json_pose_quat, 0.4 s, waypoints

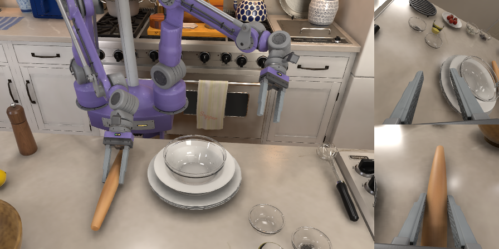R 543 91 24, 81 0 -59, 1 -100 0, 36. L 402 523 176, 80 -16 -58, 17 -86 48, 48. Camera 1188 346 661, -83 -6 -56, -8 100 1
{"right": {"position": [0.543, 0.091, 0.024], "rotation": [0.001, 0.891, 0.004, 0.453], "gripper": 0.036}, "left": {"position": [0.402, 0.523, 0.176], "rotation": [0.183, 0.868, 0.188, 0.422], "gripper": 0.048}}

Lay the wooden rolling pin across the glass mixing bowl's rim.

{"right": {"position": [0.541, 0.094, 0.087], "rotation": [-0.006, 0.890, 0.015, 0.455], "gripper": 0.001}, "left": {"rotation": [0.183, 0.867, 0.188, 0.423]}}
